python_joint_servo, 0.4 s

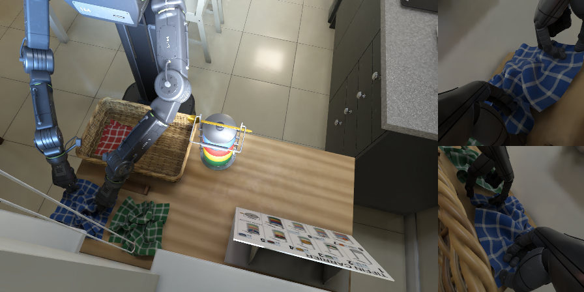R joints 39 5 -43 57 24 -46 8, 625 -17 12, 5 2 -100, 90 44 6, 11, tips 13 29 103, 19 52 104, 5 54 104, -8 33 52, -18 33 47. L joints 65 22 -98 53 66 -24 21, 653 125 13, 4 -2 -100, -91 42 -4, 34, tips 12 -17 104, 20 -63 105, 5 -64 105, -8 -34 53, -18 -33 49. Torso joints 726. Base. Camera 839 524 1069, -42 -5 -91, -22 97 4
right.servo_j([0.683, 0.083, -0.755, 0.993, 0.413, -0.797, 0.135])
right.gripper.move(0.011)
right.move_thumb(0.013, 0.029, 0.103)
right.move_index(0.019, 0.052, 0.104)
right.move_middle(0.005, 0.054, 0.104)
right.move_ring(-0.008, 0.033, 0.052)
right.move_little(-0.018, 0.033, 0.047)
left.servo_j([1.128, 0.392, -1.705, 0.922, 1.147, -0.420, 0.369])
left.gripper.move(0.034)
left.move_thumb(0.012, -0.017, 0.104)
left.move_index(0.020, -0.063, 0.105)
left.move_middle(0.005, -0.064, 0.105)
left.move_ring(-0.008, -0.034, 0.053)
left.move_little(-0.018, -0.033, 0.049)
torso.move(0.726)
base.move(0.000, 0.000, 0.000)

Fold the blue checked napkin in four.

right.servo_j([0.683, 0.083, -0.755, 0.989, 0.413, -0.793, 0.134])
right.gripper.move(0.021)
right.move_thumb(0.012, 0.022, 0.105)
right.move_index(0.019, 0.057, 0.106)
right.move_middle(0.005, 0.057, 0.105)
right.move_ring(-0.008, 0.034, 0.054)
right.move_little(-0.018, 0.033, 0.048)
left.servo_j([1.124, 0.389, -1.704, 0.916, 1.145, -0.411, 0.368])
left.gripper.move(0.035)
left.move_thumb(0.013, -0.014, 0.105)
left.move_middle(0.005, -0.063, 0.105)
left.move_ring(-0.008, -0.034, 0.055)
left.move_little(-0.017, -0.033, 0.050)
